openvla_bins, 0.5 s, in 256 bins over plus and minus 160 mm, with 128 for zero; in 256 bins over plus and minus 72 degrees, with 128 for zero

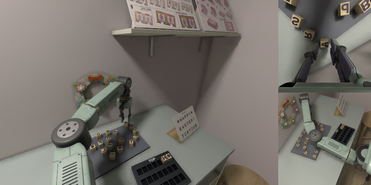R -85 168 750, 0 91 41, -99 -5 11, 31. Base. Camera 532, 0 -91 -41

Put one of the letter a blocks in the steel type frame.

128 141 135 128 128 128 65 128 128 128
